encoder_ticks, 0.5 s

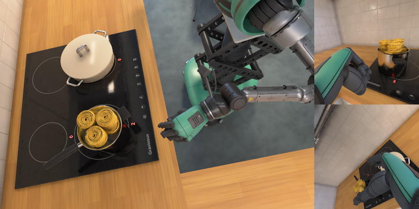R joints 109 25 -53 117 -126 85 -26, 450 88 1330, 37 91 -16, 87 -40 -28, 96, tips 15 -12 123, 21 106 124, 4 106 125, -13 107 122, -28 104 102. L joints -48 47 65 134 44 -36 65, 438 475 1025, 69 -19 -70, -63 -62 -46, 0, tips 21 -44 80, 18 -48 125, 6 -44 75, -10 -40 66, -22 -39 60. Torso joints 217. Camera 413 650 1619, 4 -38 -92, -98 18 -12
3291,2333,1440,3380,615,3011,1747,96,15,-12,123,21,106,124,4,106,125,-13,107,122,-28,104,102,1501,2588,2788,3576,2553,1638,2793,0,21,-44,80,18,-48,125,6,-44,75,-10,-40,66,-22,-39,60,217

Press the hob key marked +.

3291,2332,1440,3380,615,3011,1747,96,15,-12,123,21,106,124,4,106,125,-13,107,122,-28,104,102,1500,2588,2788,3575,2554,1639,2792,43,16,-2,125,18,-95,127,4,-80,122,-12,-64,116,-23,-47,96,217
